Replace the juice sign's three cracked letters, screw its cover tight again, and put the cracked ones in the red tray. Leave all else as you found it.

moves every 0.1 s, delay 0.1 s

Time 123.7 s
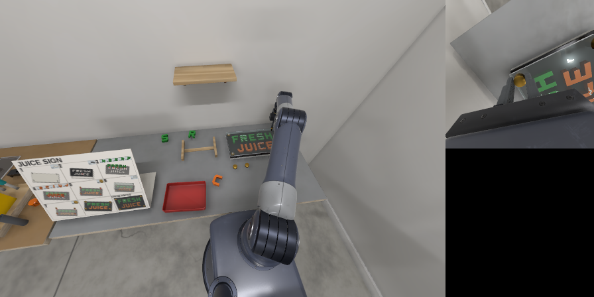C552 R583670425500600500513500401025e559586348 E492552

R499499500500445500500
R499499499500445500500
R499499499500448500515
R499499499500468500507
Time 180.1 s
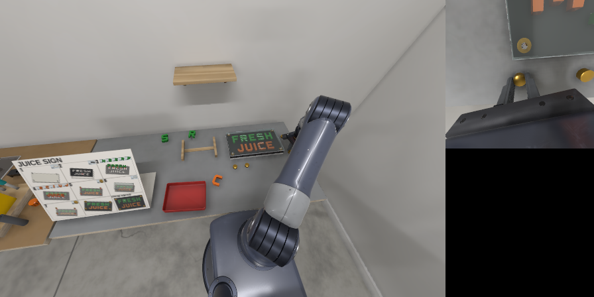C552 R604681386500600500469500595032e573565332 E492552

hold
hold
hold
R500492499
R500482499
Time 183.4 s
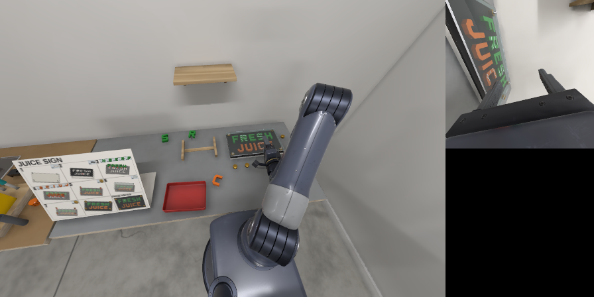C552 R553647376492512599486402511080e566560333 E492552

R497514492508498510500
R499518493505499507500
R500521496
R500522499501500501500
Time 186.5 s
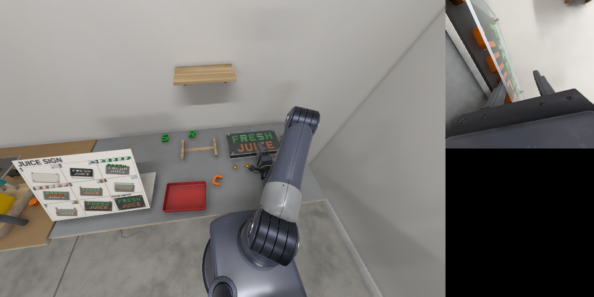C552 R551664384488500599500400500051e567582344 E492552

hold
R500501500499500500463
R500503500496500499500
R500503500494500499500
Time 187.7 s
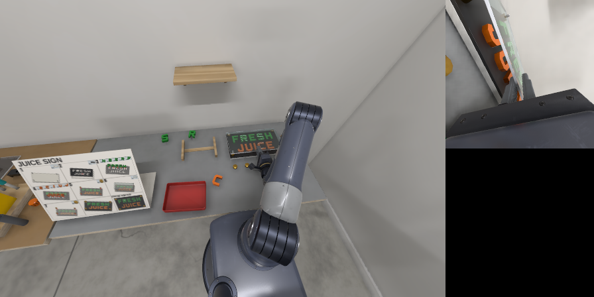C552 R551667384489514598498401514014e565577343 E492552

hold
hold
hold
hold
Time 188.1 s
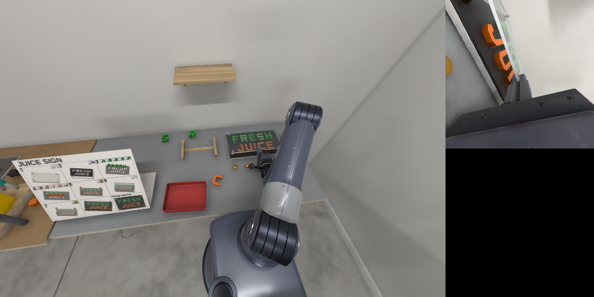C552 R551667384489514598499401514004e565577343 E492552

hold
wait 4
R500499499502500500500
R500498499503500500500
R501496499504500500500
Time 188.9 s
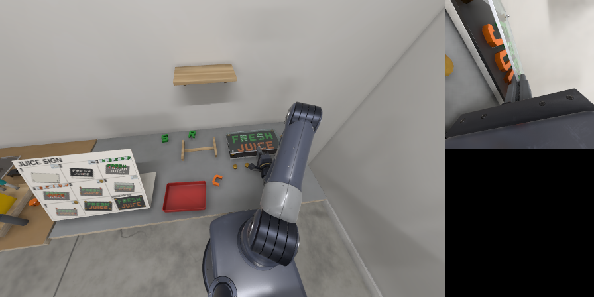C552 R551667384489513598499401513004e565578343 E492552

R501494499504500500500
R500493499504500501500
R500492499504500501500
hold
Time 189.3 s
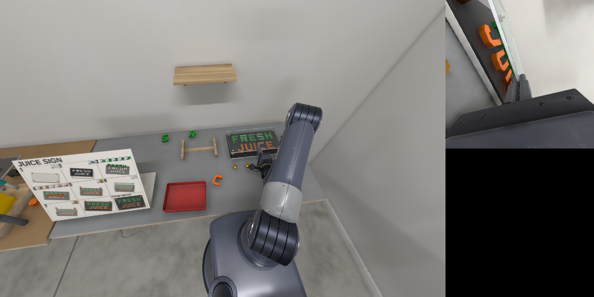C552 R551665384489509599499400509004e566578343 E492552

R500497499503500500500
hold
hold
hold
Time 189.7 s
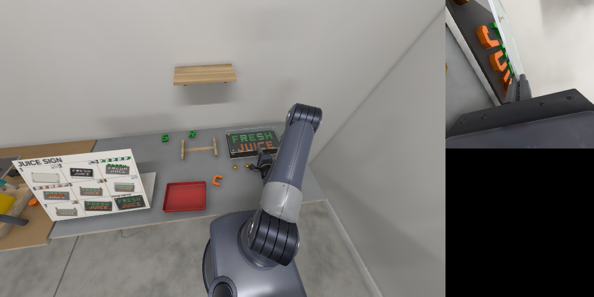C552 R551665384489508599499400508004e566578343 E492552

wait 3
R499491499502500500500
R496484499503500500500
R487482497
R477484496
R466489494502500500500
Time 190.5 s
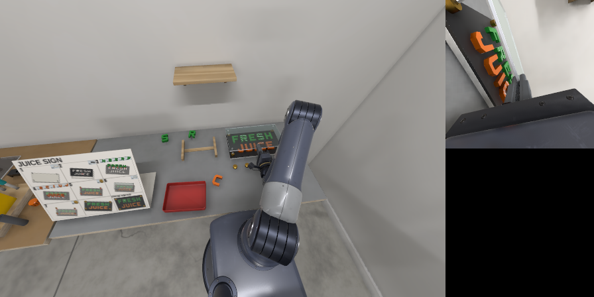C552 R547659383489506599499400506004e559573344 E492552

R458494493
R452498492
R450499491
R450499491
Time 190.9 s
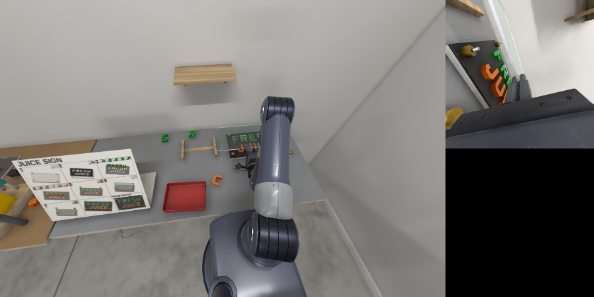C552 R528657381490506599499400506004e532574349 E492552

R449499491
R450499491
R449498491
R449498491
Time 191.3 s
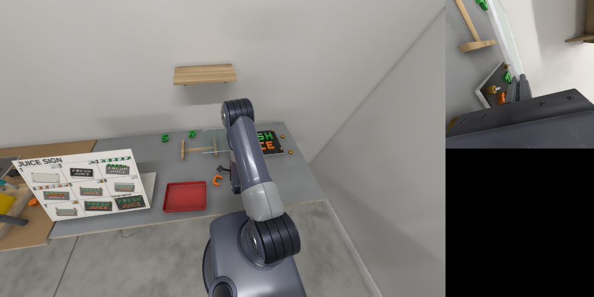C552 R506658377490506599499400506004e500574342 E492552

R449498491
R450498491502499500500
R450498491
R452498492
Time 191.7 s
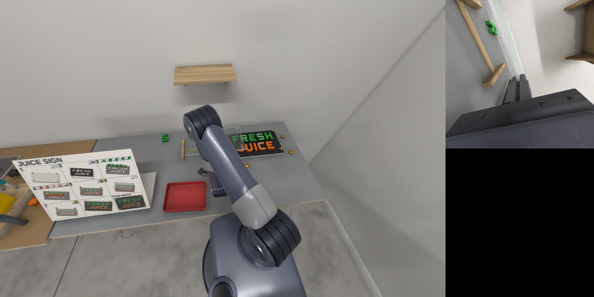C552 R484658374490505599499400505004e477572326 E492552

R457498492500499500500
R466500494497499500500
R475502495494499500500
R487503497491500499500
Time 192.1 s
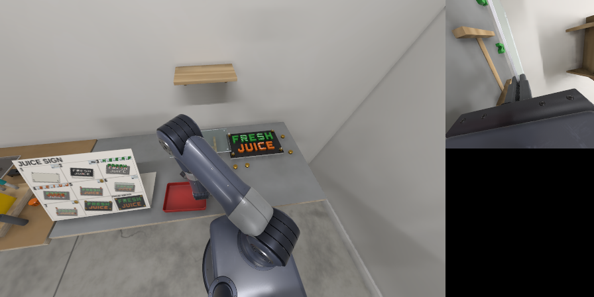C552 R466658371489510599499401510004e470567315 E492552

R496503498491500499500
R500502499493500499500
R501501499495500499500
hold
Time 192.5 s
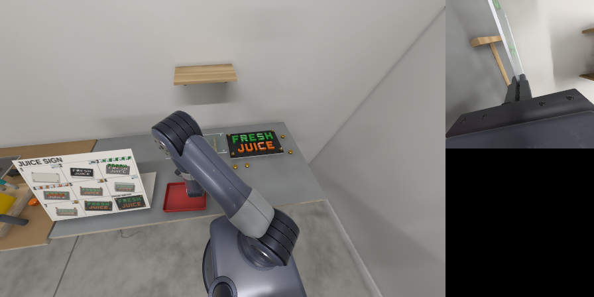C552 R464660371490525596497403524004e472561312 E492552

hold
hold
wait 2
R503498500
hold
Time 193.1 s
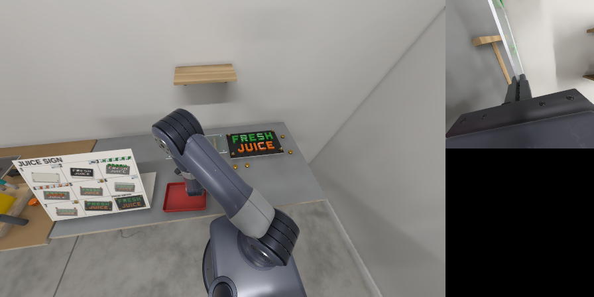C552 R464660370490526596497403526004e473561312 E492552

R502498500
R501498500
hold
R501499500
R501503500
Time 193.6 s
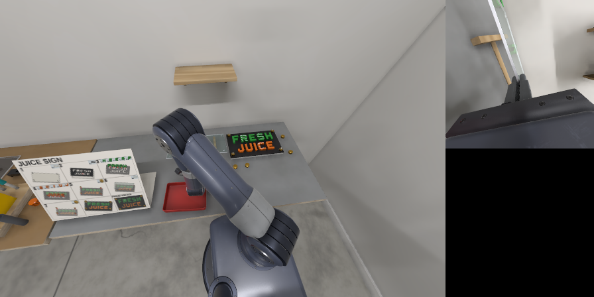C552 R464660371490526596497403526004e473561313 E492552

R501508499
R501509499
R500506500
R501502500
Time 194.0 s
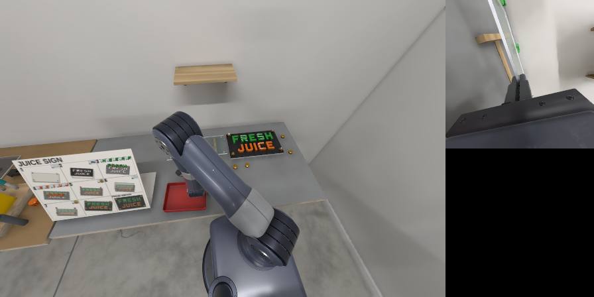C552 R464664371490526596497403526004e471565314 E492552

R501500499
R501499499500500500500
hold
hold
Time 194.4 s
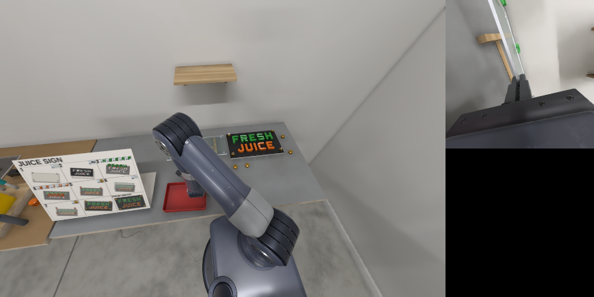C552 R464664371490526596497403525004e471565314 E492552

hold
R501500499500500500514
hold
hold
hold
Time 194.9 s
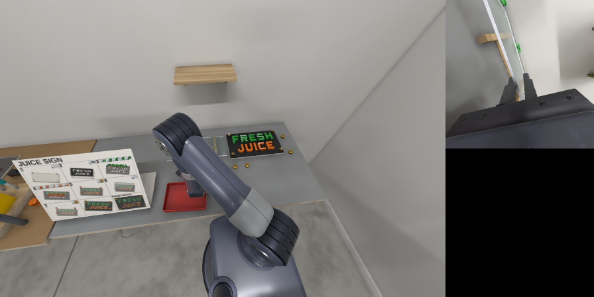C552 R464665371490526596498403526019e471565314 E492552

R501499500499500500512
R501502501497500499500
R501505502495500499514
R501507503494500500500
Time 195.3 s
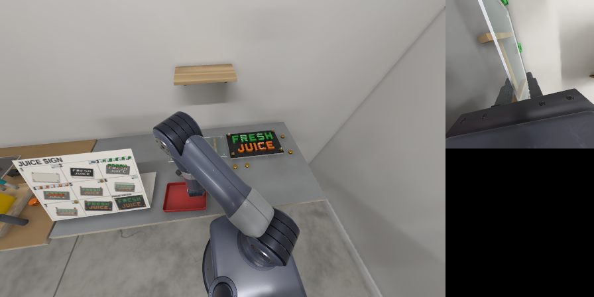C552 R464666371490530595497405530041e472564315 E492552

R501507503494500500514
R501507502494500499500
R500506502495499499516
R500503501
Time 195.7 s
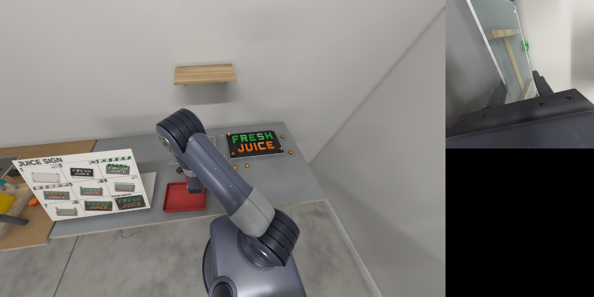C552 R464670372490538592496408538064e474563316 E492552

R501500500499500500500
hold
R501499500500500500511
hold
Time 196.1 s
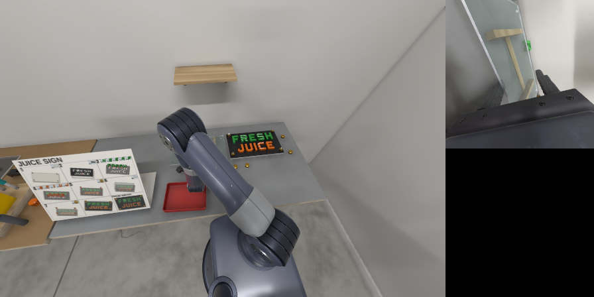C552 R464670373490539591496408539077e474563316 E492552

hold
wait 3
R502498491
R503496483
R504492479
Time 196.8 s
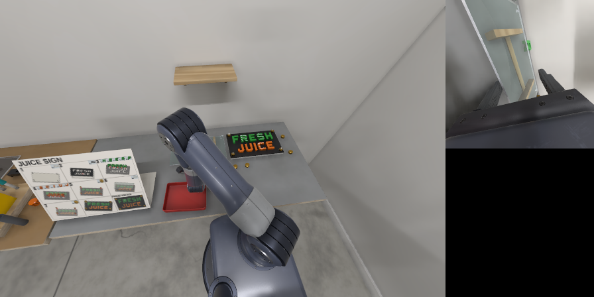C552 R464669370490539591496408539079e473562314 E492552

R504490478
R503490480
R503490485
R502494492
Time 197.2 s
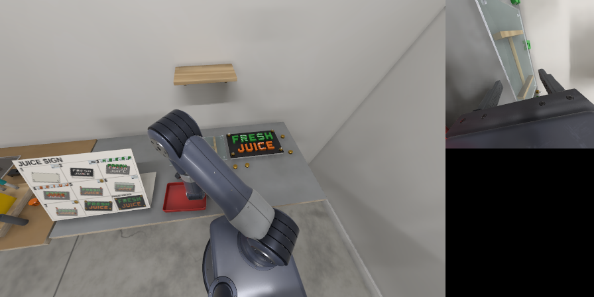C552 R465666361490539591496408539079e471558308 E492552

hold
hold
hold
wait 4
R501492499
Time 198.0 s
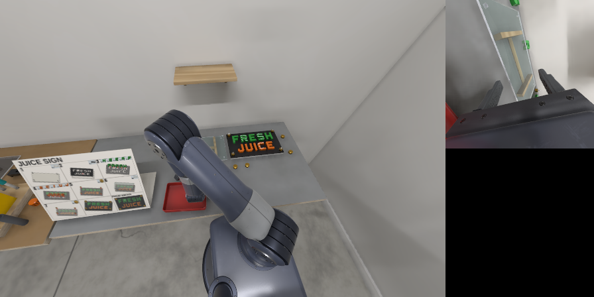C552 R465665360490539591496408539079e471558307 E492552

R502483500499500500500
R504474501496498502500
R510470503492496503486
R525477509487496502500
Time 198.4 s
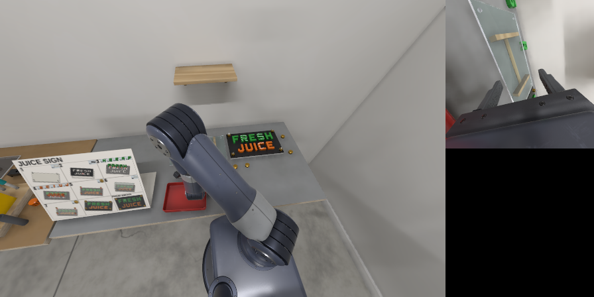C552 R466656361487543589496410543079e483545304 E492552

R540487515484498500500
R548492519484499499500
R549494518485499498500
R550495518485501498500
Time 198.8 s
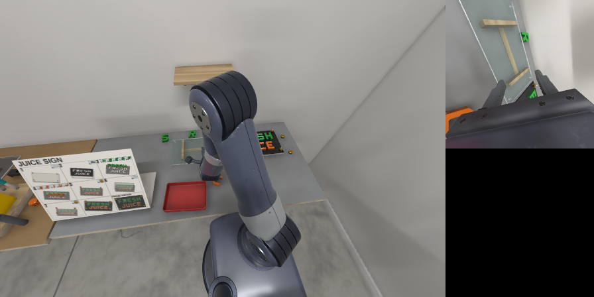C552 R483651367484562577495422562065e508532304 E492552

R550496518486503499500
R549498518486506501500
R547501517485509502500
R545503516485510503500
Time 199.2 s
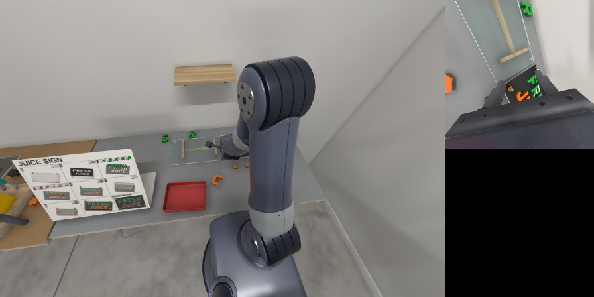C552 R504649375488577563499437578065e523528303 E492552

R544506515485509505500
R546510515484508505500
R547512515483505503500
R546513515483499500500
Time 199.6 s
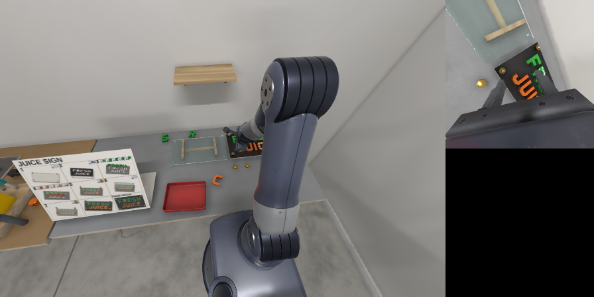C552 R524652382489589544513457590065e533531310 E492552

R543513514484495497500
R540512513485492495500
R538511511486491494500
R537511510486490493500
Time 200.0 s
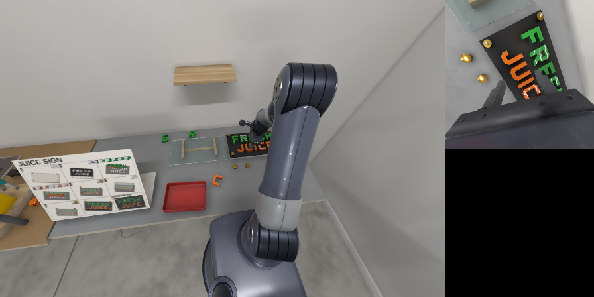C552 R542658388490597520503480598065e541539321 E492552

R535511510487491492500
R530512510490493493500
R524514508493496495500
R515515505
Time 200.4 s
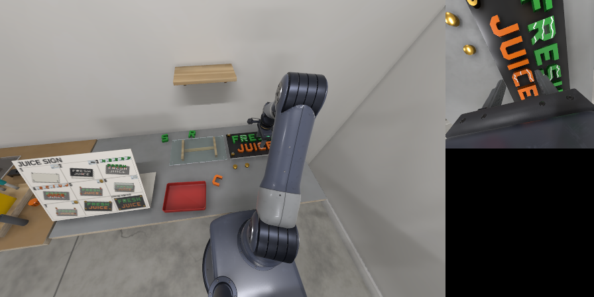C552 R557663392499600502490498599065e546549331 E492552

R507514501499499499500
R502508499
hold
hold
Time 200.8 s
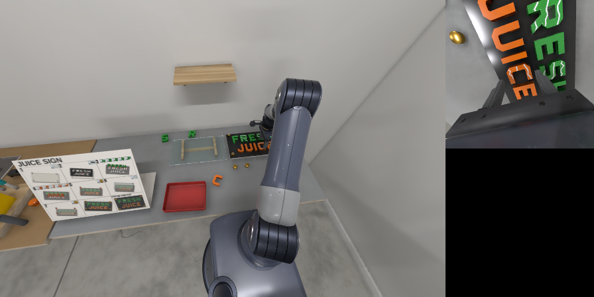C552 R560668393500600500489500599065e547552333 E492552

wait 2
R499499499
hold
R499499499
hold
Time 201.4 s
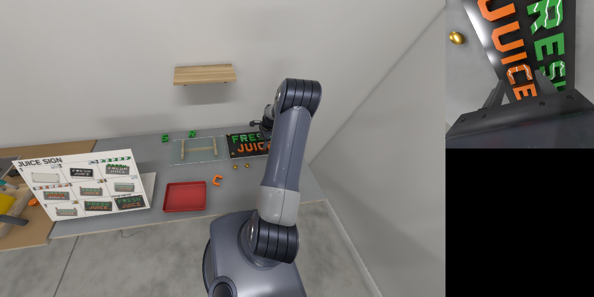C552 R559668393500600500489500599065e547552333 E492552

hold
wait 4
R500505498
R500510498
R500512498
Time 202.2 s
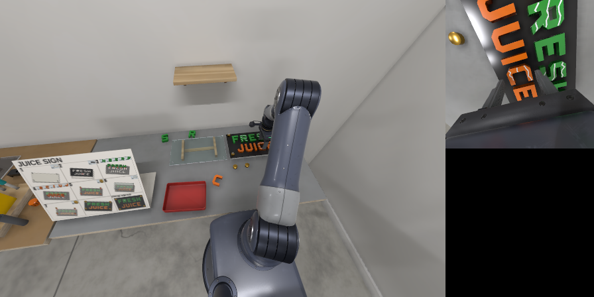C552 R559670393500600500489500599065e547553334 E492552

R500512499
R500511499
R500508499
R500504499
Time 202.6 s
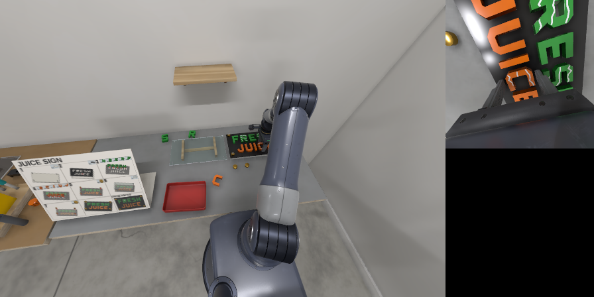C552 R559675393500600500489500599065e547556336 E492552

hold
hold
R500499499500501500486
hold
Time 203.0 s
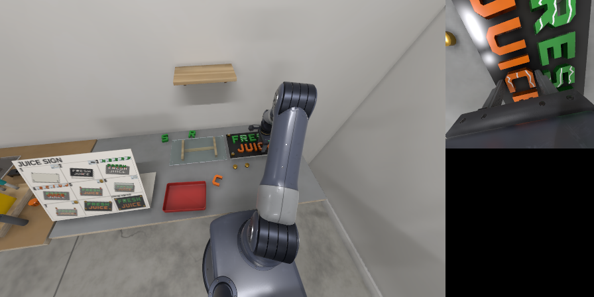C552 R559676393500600500489500599064e547556336 E492552

hold
hold
R500499499500500500493
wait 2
R500495499
R501490499
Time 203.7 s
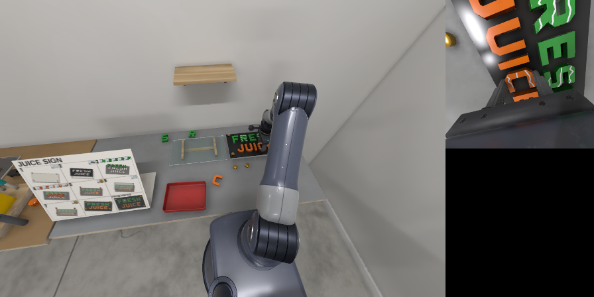C552 R559675393500600499490501599055e547556336 E492552

R501484499
R499480498
R490476491
R480476482
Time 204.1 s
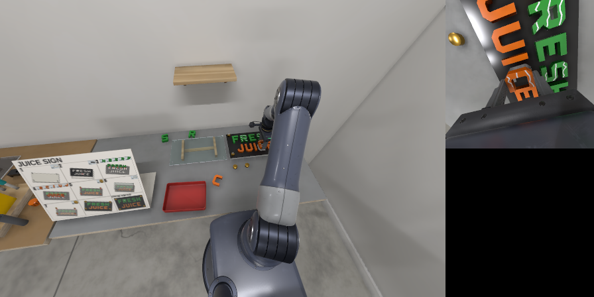C552 R557667392500600500490500599055e546550332 E492552

R470484474
R464494468500501501500
R461499465
R460499464
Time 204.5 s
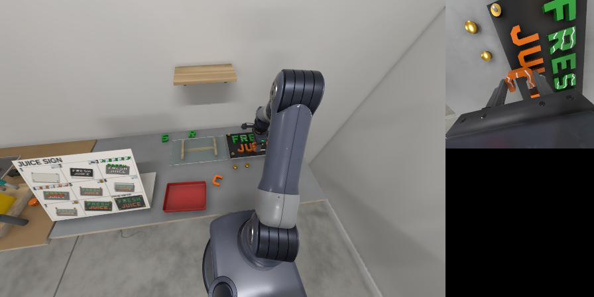C552 R542663379500600500491500600055e538541323 E492552

R460499465
R461499465500501500500
R460499465
R461499465
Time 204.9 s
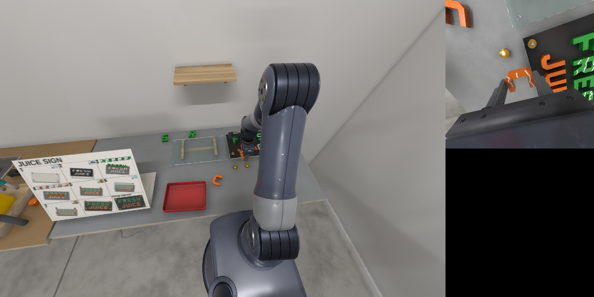C552 R525663364500600500492500600055e528535315 E492552

R461500465
R461499465500501501500
R461499466
R461499465
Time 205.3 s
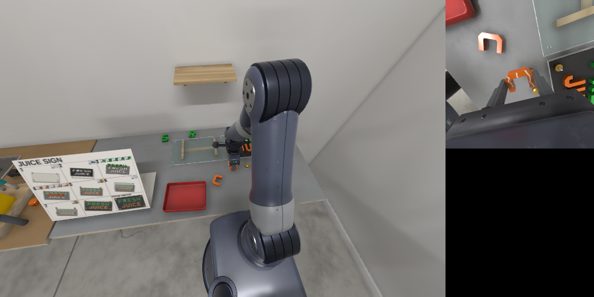C552 R507663349500600501493499600055e519531308 E492552

R461500466499501501500
R461500465
R460499465
R460499466
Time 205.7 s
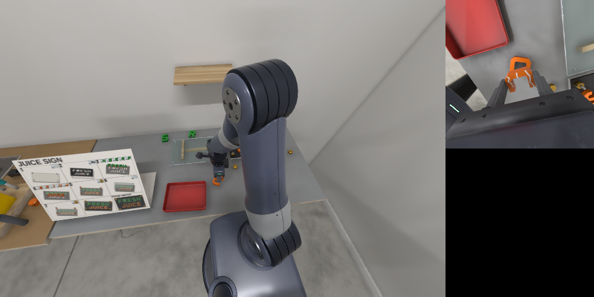C552 R489663334500600500493500600055e511530300 E492552

R461500466
R462500467500501501500
R466501470
R471503475
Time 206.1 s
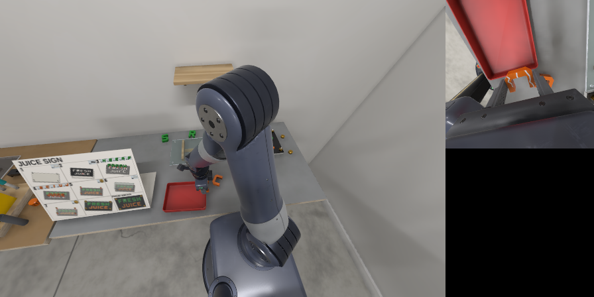C552 R473663320500600501494499600055e502530293 E492552

R481507484
R490509492499501500500
R497506497
hold
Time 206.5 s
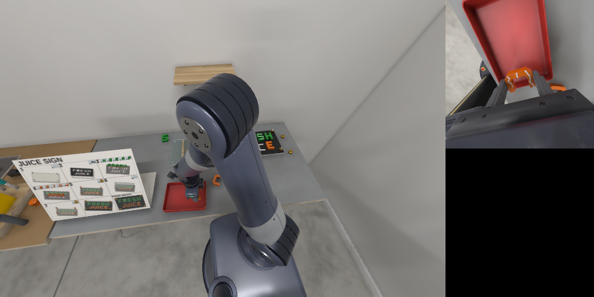C552 R467666315500600500495500600055e497532293 E492552

hold
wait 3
R501499501
hold
R501500501
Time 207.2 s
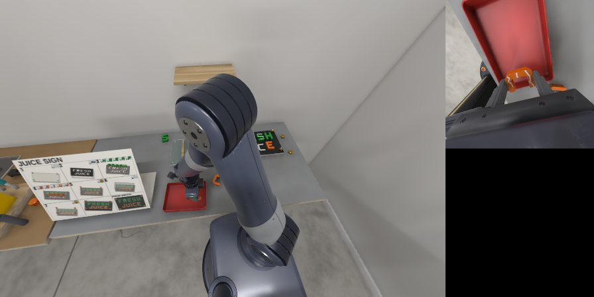C552 R467666315500600500495500600055e497532293 E492552

hold
hold
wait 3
R502505500
R502512500
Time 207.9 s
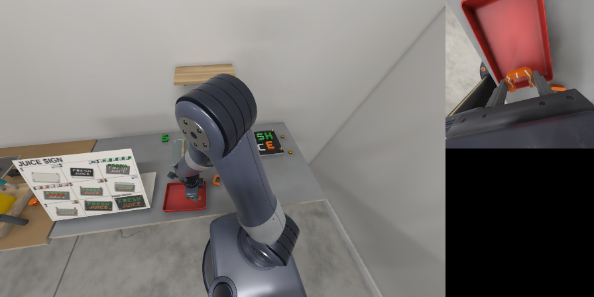C552 R468667316500600500495500600055e496532294 E492552

R501518499
R501520499
R501518500501501501500
R501513500
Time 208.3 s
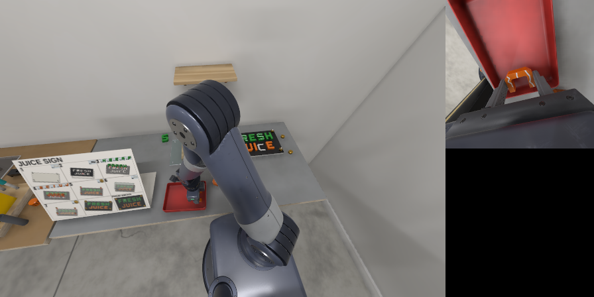C552 R468676315500600500496500600055e490537298 E492552

R501509500
R501506500
R501503500
R501500500500500500515
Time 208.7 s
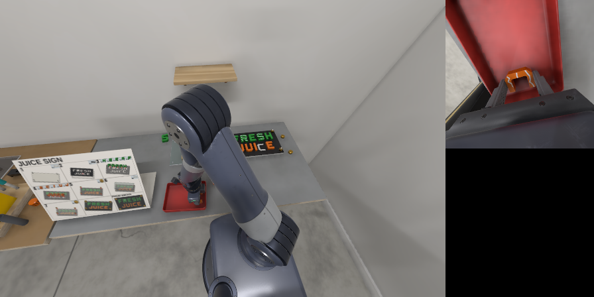C552 R468679315500600500496500600055e488539300 E492552

R501500500500500500511
hold
hold
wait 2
R501492499
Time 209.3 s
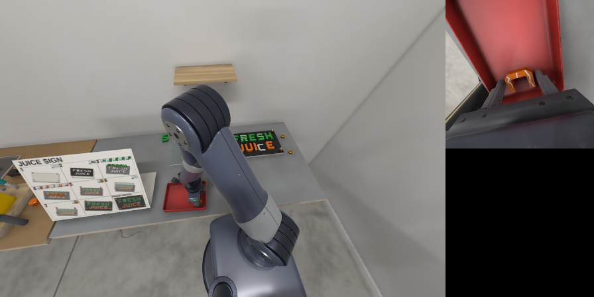C552 R468679316500600500496500600066e488540300 E492552

R502483500
R505474503500502500500
R510470509500505500508
R522476520500508500500
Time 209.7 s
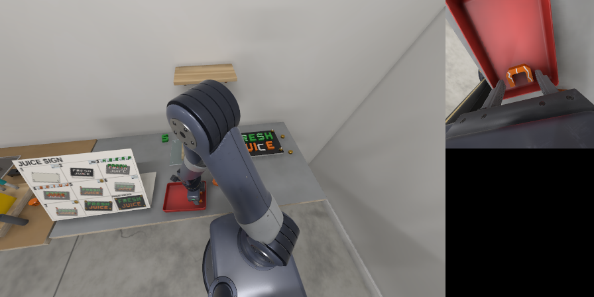C552 R469670317500600500498499600066e496533296 E492552

R533487530500511500500
R537495534500513500500
R537500534500514500500
R532505531500513499500
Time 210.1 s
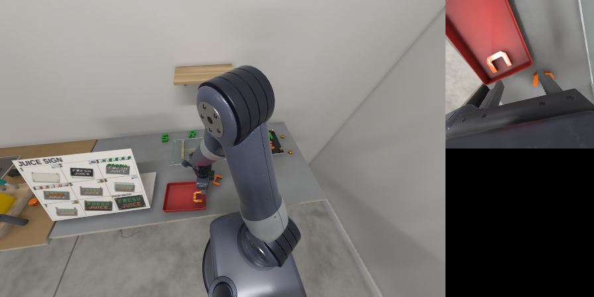C552 R482665329499600500516500599074e507531301 E492552

R527509525500513499500
R516512515500511500500
R507513506500508500500
R503508502501505499500
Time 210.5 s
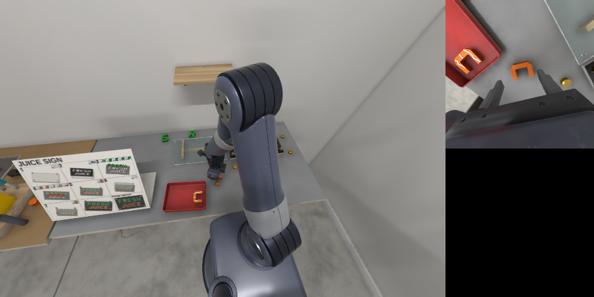C552 R492669338499600499533501594074e509534309 E492552

hold
R501500499500500500500
hold
hold
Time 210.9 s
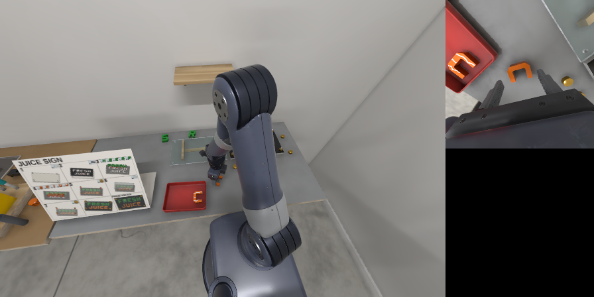C552 R492671338500600500535500593074e508535309 E492552

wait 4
R500505500500500500492
R499511500
R499514501
R499514501500501500500
